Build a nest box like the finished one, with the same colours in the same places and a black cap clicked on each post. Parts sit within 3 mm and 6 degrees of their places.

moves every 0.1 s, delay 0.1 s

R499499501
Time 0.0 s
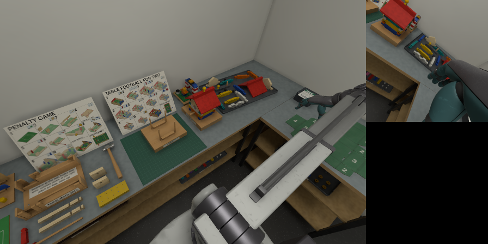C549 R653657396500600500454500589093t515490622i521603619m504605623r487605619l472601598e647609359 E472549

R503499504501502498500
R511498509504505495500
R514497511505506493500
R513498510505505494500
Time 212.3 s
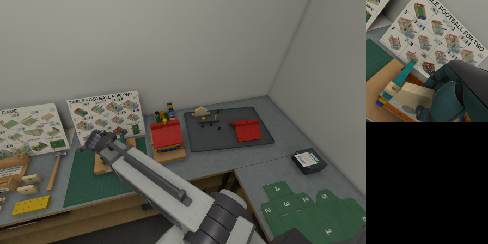C546 R400686380500600502472498596025t515527622i524568623m506568622r492531573l482531566e432633339 E464546

R500494501t500497500i500503500m501504500r500501503l500501502
R500488501t500497500l500501502
R501477501
R502469502r500499501
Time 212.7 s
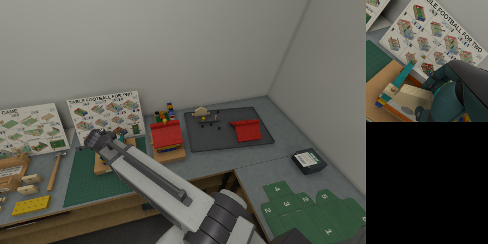C546 R400683380500600502472498596031t515525622i524570623m507571623r492532577l482532569e432631339 E464546

R507469507
R515473513
R526480522500501500500
R535488529500502500500
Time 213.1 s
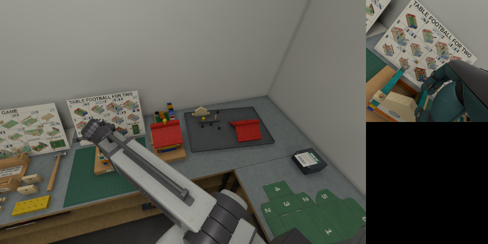C546 R403670383500600502472498596032t515524622i524571623m507571623r492531578l482533570e435620341 E464546

R539494533
R540498535500502500500
R541501535
R541503534500502499500
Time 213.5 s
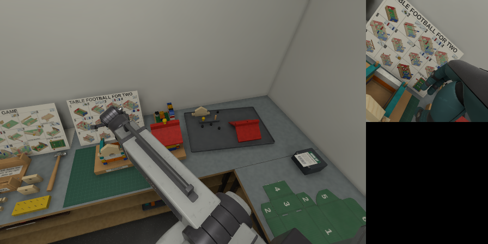C546 R419667396499600502474498597032t515524622i524571623m507571623r492531578l482533570e447618352 E464546

R541504534
R541505534500501500500
R541506534500502500500
R540506534
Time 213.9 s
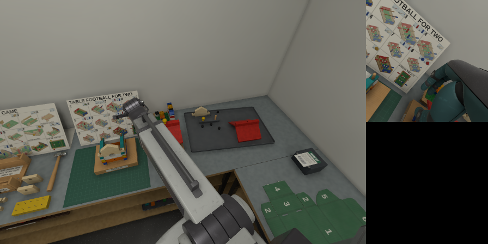C546 R437668411499600501476499597032t515524622i524571623m507571623r492531578l482533570e461619364 E464546

R540506533
R540507533500501500500
R540508534500502500500
R540508534500502499500
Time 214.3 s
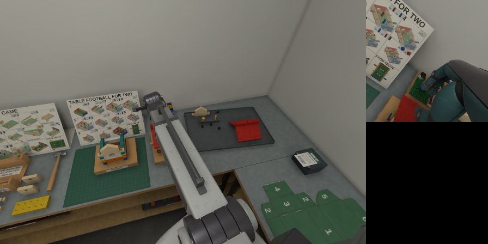C546 R455671426499600501478499597032t515524622i524571623m507571623r492531578l482533570e475621376 E464546

R540509533
R540509533501501499500
R540509533501502500500
R540509533500502500500
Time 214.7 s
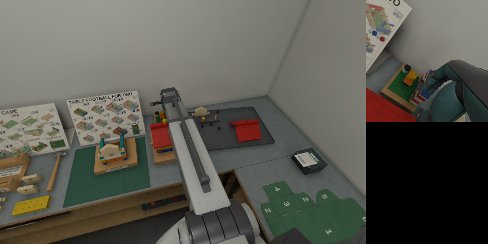C546 R473675441500600501480499598032t515524622i524571623m507571623r492531578l482533570e489624390 E464546

R540510533
R539511533500501499500
R539511533500502499500
R539511533
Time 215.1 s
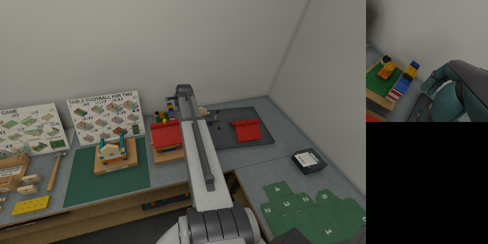C546 R491679455500600500482500598032t515524622i524571623m507571623r492531578l482533570e502628404 E464546

R539512532501502500500
R539514532
R539515532500501500500
R538516532500502499500
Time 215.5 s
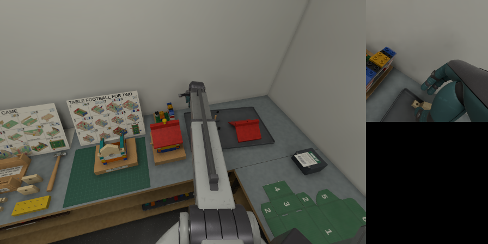C546 R508685470500600500484500599032t515524622i524571623m507571623r492531578l482533570e517633418 E464546

R536519530500502499500
R533522527
R526523521500501500500
R516523514
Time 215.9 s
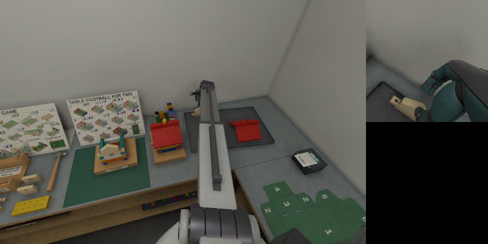C546 R525694483500600500486500599032t515524622i524571623m507571623r492531578l482533570e530640431 E464546

R508518507501501499500
R502512503
R500506501
R499502500500500500500
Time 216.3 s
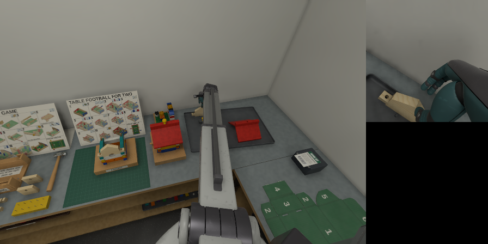C546 R529702487500600500487500599032t515524622i524571623m507571623r492531578l482533570e534647435 E464546

hold
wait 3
R499499500
hold
hold
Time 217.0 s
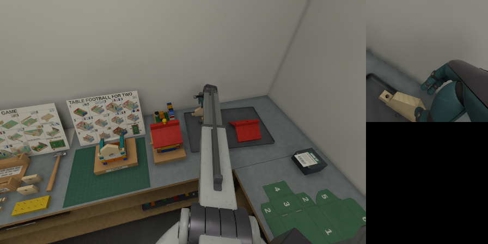C546 R529702487500600500487500599032t515524622i524571623m507571623r492531578l482533570e534647435 E464546

R499500500
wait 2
R500504500
R501509500
R501513500
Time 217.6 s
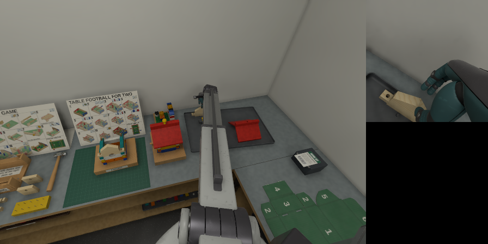C546 R529703487500600500487500599032t515524622i524571623m507571623r492531578l482533570e534648435 E464546

R500516500
R499517500
R499517500t500502500m500499500
R500513500t500505500i500496500m500496500
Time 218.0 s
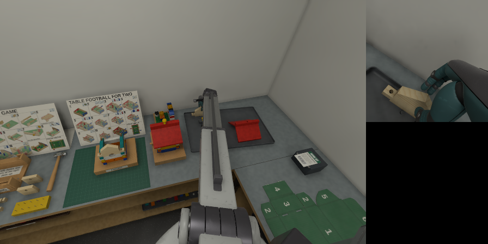C546 R530710487500600500487500599032t515524622i524571623m507571623r492531578l482533570e534654435 E464546

R500509501t500509500i500492500m500492500
Rt500510500i500490499m500490500
R499501500t500504500i500496500m500496500
Ri500496500m500496500
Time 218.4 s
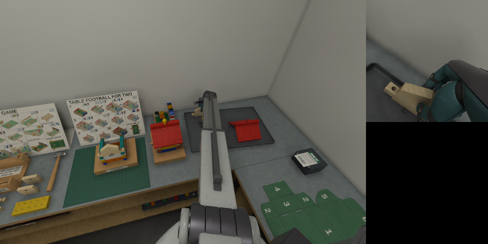C546 R530714487500600500487500599016t515532622i524563623m507563623r492531578l482533570e534658436 E464546

Rt501505498i499499500m499498499
Rt502513495i499495499m499494498r500499497l501499498
Rt503521491i498492498m499492496r500499496l501499496
R499499500i498491497m500491496r500499496l502499496
